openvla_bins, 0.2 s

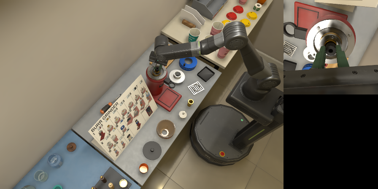R 99 -167 1414, -3 47 88, -95 -30 12, 22. Base. Camera 1450, 3 -47 -88

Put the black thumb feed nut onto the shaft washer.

129 128 128 125 171 207 1 128 128 128
